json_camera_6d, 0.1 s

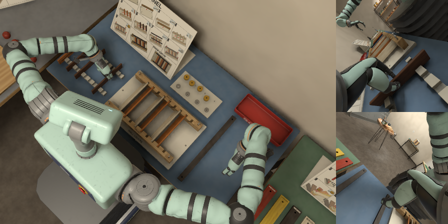R 245 213 1269, -5 31 95, -67 70 -27, 35, tips 13 15 104, 18 63 105, 3 63 106. L -291 -166 1563, 1 37 93, -75 -61 26, 5, tips 12 -26 104, 13 -53 105, 5 -36 62. Base. Camera 2305, 5 -32 -95
{"right": {"position": [0.245, 0.213, 1.269], "rotation": [0.745, 0.645, -0.172, -0.665, 0.696, -0.269], "gripper": 0.035, "thumb": [0.013, 0.015, 0.104], "index": [0.018, 0.063, 0.105], "middle": [0.003, 0.063, 0.106]}, "left": {"position": [-0.291, -0.166, 1.563], "rotation": [-0.666, 0.696, -0.268, -0.746, -0.614, 0.258], "gripper": 0.005, "thumb": [0.012, -0.026, 0.104], "index": [0.013, -0.053, 0.105], "middle": [0.005, -0.036, 0.062]}, "base": [0.000, 0.000, 0.000]}

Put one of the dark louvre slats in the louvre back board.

{"right": {"position": [0.244, 0.213, 1.269], "rotation": [0.745, 0.645, -0.173, -0.665, 0.696, -0.269], "gripper": 0.035, "thumb": [0.012, 0.015, 0.104], "index": [0.018, 0.063, 0.105], "middle": [0.003, 0.064, 0.106]}, "left": {"position": [-0.291, -0.166, 1.564], "rotation": [-0.666, 0.697, -0.266, -0.746, -0.614, 0.257], "gripper": 0.003, "thumb": [0.012, -0.029, 0.104], "index": [0.013, -0.050, 0.105], "middle": [0.005, -0.036, 0.062]}, "base": [0.000, 0.000, 0.000]}
